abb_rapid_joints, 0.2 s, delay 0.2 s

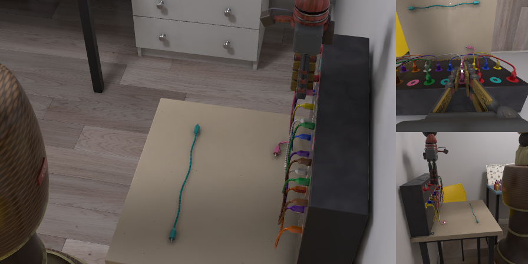R joints -12 38 23 64 -1 54 19, 746 146 1022, 3 0 -100, 12 99 0, 12. Torso joints 324. Camera 603 -798 1878, -5 68 -73, 100 7 -1
MoveAbsJ [-11.6,37.8,22.7,64.1,-0.6,53.6,18.7], vmax, fine, tool0;
g_MoveTo 12.1;
Set_torso [323.6];

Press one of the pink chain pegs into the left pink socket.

MoveAbsJ [-11.1,40.6,21.1,60.7,-0.5,55.7,18.1], vmax, fine, tool0;
g_MoveTo 0.1;
